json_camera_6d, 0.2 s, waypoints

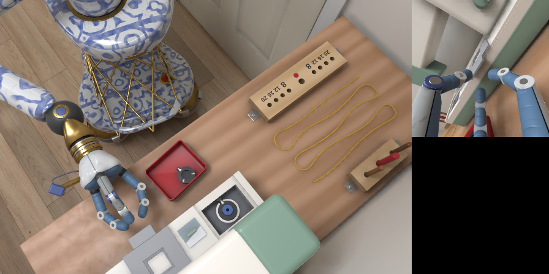R -146 157 661, 59 78 -21, -1 27 96, 30, tips 0 -23 147, 20 11 147, -20 12 146. Base. Camera 747, 0 -31 -95
{"arm": {"position": [-0.146, 0.157, 0.661], "rotation": [-0.806, 0.567, -0.172, -0.015, 0.272, 0.962], "gripper": 0.030, "thumb": [0.000, -0.023, 0.147], "index": [0.020, 0.011, 0.147], "middle": [-0.020, 0.012, 0.146]}, "base": [0.000, 0.000, 0.000]}

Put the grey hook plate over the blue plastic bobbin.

{"arm": {"position": [-0.138, 0.166, 0.654], "rotation": [-0.805, 0.568, -0.172, -0.015, 0.271, 0.963], "gripper": 0.030, "thumb": [0.000, -0.023, 0.147], "index": [0.020, 0.011, 0.147], "middle": [-0.020, 0.012, 0.146]}, "base": [0.000, 0.000, 0.000]}
